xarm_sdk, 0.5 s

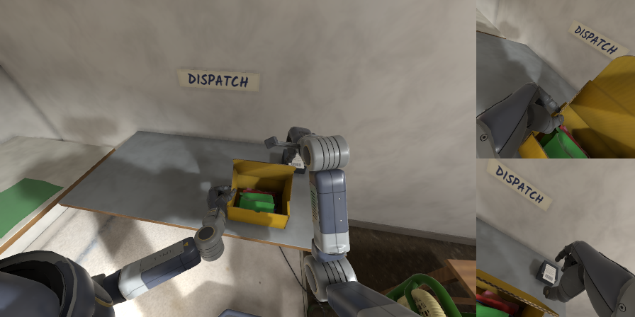R 583 -72 319, 38 11 -92, 93 -1 38, 38, tips 15 10 124, 15 84 125, 7 43 74, -10 41 66, -22 40 59. L 511 112 156, 78 -49 -38, -53 -85 0, 0, tips 17 -36 125, 18 -54 126, 7 -45 63, -10 -43 56, -22 -42 51. Base. Head 10 42. Camera 115 16 687, 73 13 -67, 17 -98 0
right.set_servo_cartesian([583.2, -71.8, 319.4, 157.7, -5.9, 91.8])
right.set_gripper_position(337)
right.move_thumb(14.8, 10.3, 124.3)
right.move_index(14.6, 83.6, 125.1)
right.move_middle(6.6, 43.2, 74.5)
right.move_ring(-10.1, 40.5, 65.7)
right.move_little(-21.8, 39.5, 59.1)
left.set_servo_cartesian([511.1, 112.5, 156.2, -179.8, -67.4, -32.4])
left.set_gripper_position(0)
left.move_thumb(17.0, -36.1, 124.5)
left.move_index(17.9, -54.1, 126.3)
left.move_middle(6.7, -45.4, 62.5)
left.move_ring(-9.8, -43.0, 56.0)
left.move_little(-21.8, -41.7, 51.2)
base.move(0.0, 0.0, 0.0)
head.move(10.0, 42.1)

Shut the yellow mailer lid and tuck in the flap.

right.set_servo_cartesian([587.4, -49.0, 319.8, 158.1, -4.8, 91.8])
right.set_gripper_position(343)
right.move_thumb(14.6, 9.4, 124.4)
right.move_index(14.8, 84.0, 125.1)
right.move_middle(6.6, 43.2, 74.6)
right.move_ring(-10.1, 40.5, 65.8)
right.move_little(-20.8, 39.5, 58.7)
left.set_servo_cartesian([511.4, 110.8, 153.7, -180.4, -67.0, -32.4])
left.move_thumb(19.4, -48.9, 120.8)
left.move_index(19.4, -37.2, 119.4)
left.move_middle(6.7, -45.4, 62.4)
left.move_ring(-9.9, -43.2, 55.6)
left.move_little(-21.3, -41.2, 51.8)
base.move(0.1, 0.2, 0.0)
